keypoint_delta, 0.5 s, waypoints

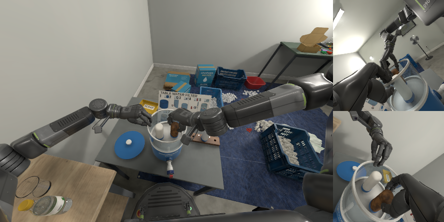R 43 456 298, -13 98 15, -66 -20 72, 35, tips 15 21 124, 24 70 125, 6 71 125, -10 42 56, -22 42 51. L -86 446 305, 64 77 -2, -77 64 2, 1, tips 16 -35 123, 24 -52 126, 7 -51 124, -10 -43 56, -22 -41 51. Base. Head -4 46. Camera 694, 0 76 65, 100 0 0

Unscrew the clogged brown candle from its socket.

R502500503488497512503503486t500515497i499492498m500492498r500500500l500500500 L500501500504497500497502500t501494498i498506498m500503498r500500500l501501501 B500500500
